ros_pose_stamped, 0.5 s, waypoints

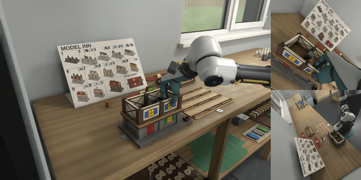R 516 -287 105, -2 -5 -100, 52 -86 3, 4, tips 15 36 125, 24 55 126, 6 55 126, -10 43 57, -22 41 52. Base. Camera 673 275 400, -6 -92 -40, -100 7 -2
pose: {position: {x: 0.5157, y: -0.2867, z: 0.1048}, orientation: {x: 0.963, y: 0.268, z: -0.016, w: 0.020}}
gripper: {position: 0.0037}
thumb: {thumb_x: 0.0147, thumb_y: 0.0363, thumb_z: 0.1251}
index: {index_x: 0.0236, index_y: 0.0552, index_z: 0.1256}
middle: {middle_x: 0.0062, middle_y: 0.0548, middle_z: 0.1257}
ring: {ring_x: -0.0100, ring_y: 0.0427, ring_z: 0.0570}
little: {little_x: -0.0218, little_y: 0.0415, little_z: 0.0518}
base: {forward: 0.0000, left: 0.0000, turn_left: 0.000}

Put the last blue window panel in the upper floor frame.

pose: {position: {x: 0.5154, y: -0.2866, z: 0.1042}, orientation: {x: 0.963, y: 0.268, z: -0.016, w: 0.020}}
gripper: {position: 0.0254}
thumb: {thumb_x: 0.0149, thumb_y: 0.0244, thumb_z: 0.1243}
index: {index_x: 0.0238, index_y: 0.0676, index_z: 0.1251}
middle: {middle_x: 0.0063, middle_y: 0.0683, middle_z: 0.1249}
ring: {ring_x: -0.0100, ring_y: 0.0417, ring_z: 0.0595}
little: {little_x: -0.0213, little_y: 0.0404, little_z: 0.0543}
base: {forward: 0.0000, left: 0.0001, turn_left: 0.000}
